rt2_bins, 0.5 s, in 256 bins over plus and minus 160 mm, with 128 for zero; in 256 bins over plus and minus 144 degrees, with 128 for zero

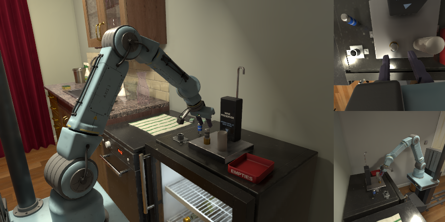R 632 59 135, 45 5 -89, 14 -99 2, 37. Base. Camera -49 -628 474, 56 78 -28, 80 -59 -4

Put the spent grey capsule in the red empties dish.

0 129 131 125 129 127 126 122 128 128 128
